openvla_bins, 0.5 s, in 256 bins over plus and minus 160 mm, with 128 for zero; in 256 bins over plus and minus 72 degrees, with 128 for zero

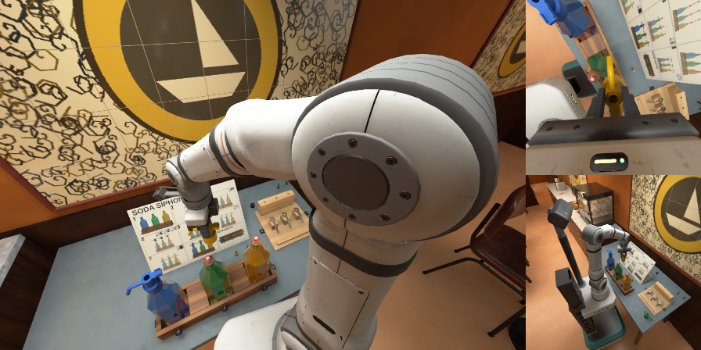R -162 156 560, -1 76 65, -8 -65 75, 27. Base. Camera 1578, 0 -76 -65

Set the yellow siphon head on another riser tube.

191 132 134 128 106 109 41 128 128 128
